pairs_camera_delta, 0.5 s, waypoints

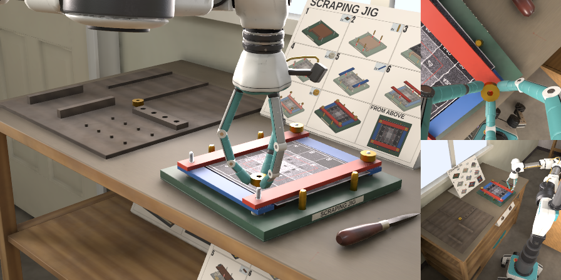R 75 58 1040, 0 93 36, -56 29 -77, 21, tips 0 -18 199, 14 8 199, -14 8 199. Base. Camera 508, 0 -93 -36

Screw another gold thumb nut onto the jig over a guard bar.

position x=+0 y=+7 z=+2 grip=-15 thumb thumb_x=+0 thumb_y=+13 thumb_z=-4 index index_x=-14 index_y=-11 index_z=-6 middle middle_x=+14 middle_y=-12 middle_z=-6 | base forward=+0 left=+0 turn_left=+0.0
